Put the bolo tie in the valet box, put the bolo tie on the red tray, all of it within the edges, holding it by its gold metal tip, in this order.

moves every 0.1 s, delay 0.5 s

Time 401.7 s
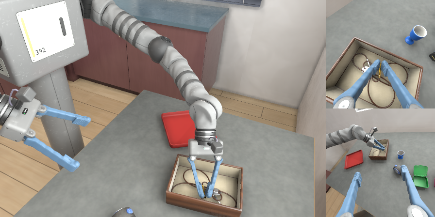C537 R452608362576564510503512401124e324581332 L535661362501582443400500499004e500595474

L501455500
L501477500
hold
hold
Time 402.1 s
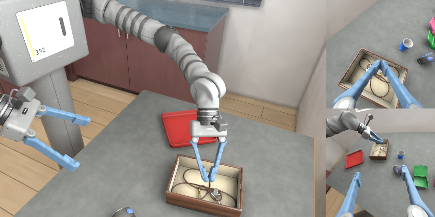C537 R452608362576564510503512401124e324581332 L535642362502581441400501498000e506586478

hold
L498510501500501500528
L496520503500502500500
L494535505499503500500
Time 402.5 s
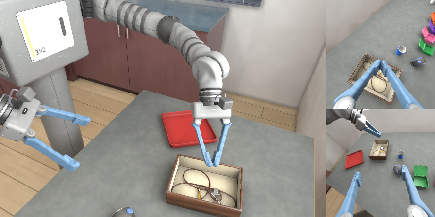C537 R452608362576564510503512401124e324581332 L536628362502580440400501497000e509577480

L493543507499503500500
L492549508499504501500
L491549508499504501500
L492545507499504501500
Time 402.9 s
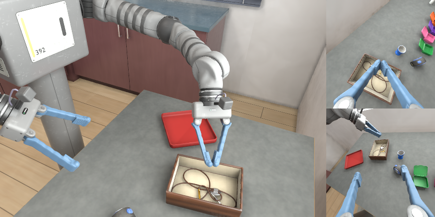C537 R452608362576564510503512401124e324581332 L535629362502580440400501498000e509578480

L494537506499503500500
L496524504
L498512502
hold
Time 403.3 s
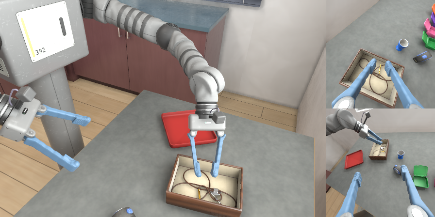C537 R452608362576564510503512401124e324581332 L533643364499579439400500501028e508585482

hold
hold
L500509499500500500492
L500517497500500500484
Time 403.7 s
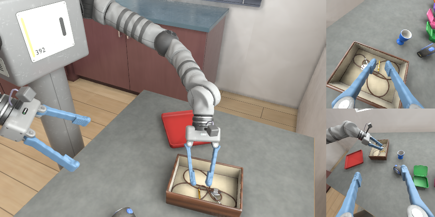C537 R452608362576564510503512401124e324581332 L531654366497579438400500505028e506592484

L500526496
L501528495
L500527497
L500525498
L500516499
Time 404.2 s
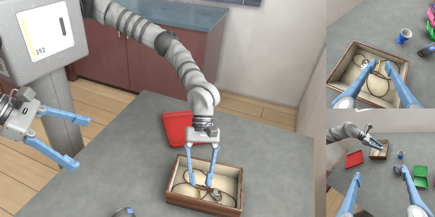C537 R452608362576564510503512401124e324581332 L531656366497579438400500505028e505594483

L500509500
hold
L500504501501500500494
L500504501501500500494
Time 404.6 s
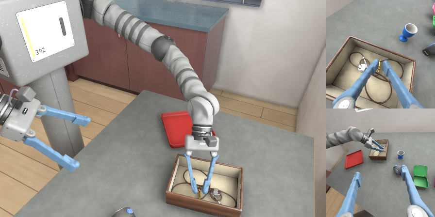C537 R452608362576564510503512401124e324581332 L531665364497579438400500505012e502598480

L500504501501500500494
hold
L500504501500500500495
L501503500
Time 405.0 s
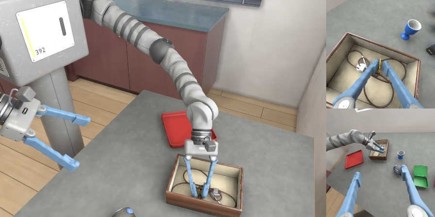C537 R452608362576564510503512401124e324581332 L531667364497579438400500505011e501599480

hold
hold
hold
hold
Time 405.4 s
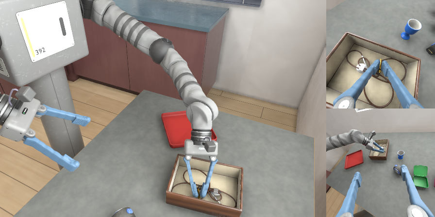C537 R452608362576564510503512401124e324581332 L531667364497579439400500505005e501598479

hold
hold
L500503501
hold
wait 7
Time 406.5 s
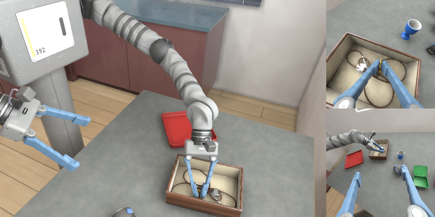C537 R452608362576564510503512401124e324581332 L531667364497579438400500505004e501599479

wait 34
L500494501
L500484501
L500472500
L500464500
L500461500
L500460500
L500463500
L500468500
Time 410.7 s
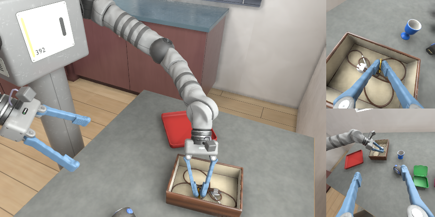C537 R452608362576564510503512401124e324581332 L531666364497579439400500505004e502598480

L500479500
hold
hold
hold
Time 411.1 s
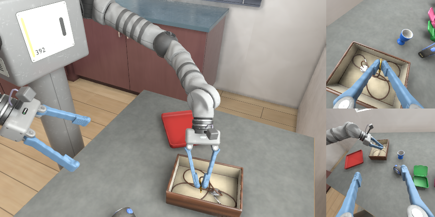C537 R452608362576564510503512401124e324581332 L531652364497579439400500505004e506590483

hold
hold
hold
hold
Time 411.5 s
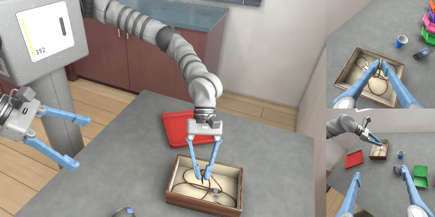C537 R452608362576564510503512401124e324581332 L531645364497579439400500505004e507587483

L501482500499499500500
L502464500499498500500
L503447500498498500500
L503443500499498500500
L503441500498498500500
L503438500498497500500
L504434500498497500500
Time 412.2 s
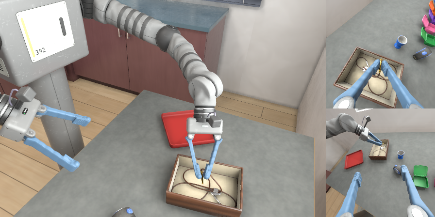C537 R452608362576564510503512401124e324581332 L531643364497579438400500504004e507587484

L503431500498497500500
L504430500498497500500
L504429500498497500500e501466499
L504429500498497499500
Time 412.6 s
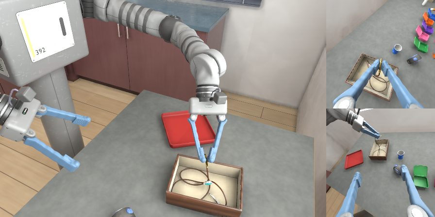C537 R452608362576564510503512401124e324581332 L532624364499577437400500502004e511579486

L504428500498497499500
L504429500498497499500
L504428500498497500500
L503430501498497500500
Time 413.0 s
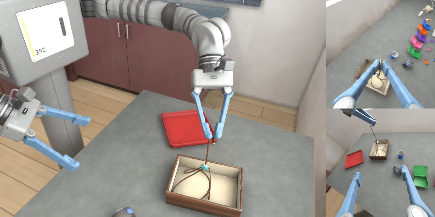C537 R452608362576564510503512401124e324581332 L534602364502576435400501498004e512567487

L503432504498497500500
L502437509498497499500
L502443515498497498500
L500451522498496498500
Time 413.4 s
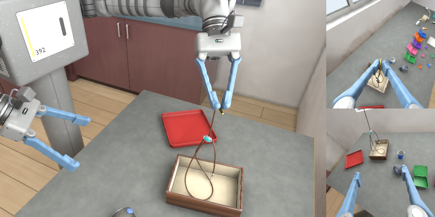C537 R452608362576564510503512401124e324581332 L535579364505574433400501494004e512556486

L500457528499496498500
L499465536499496498500
L497471542500497497500
L496479550500497497500
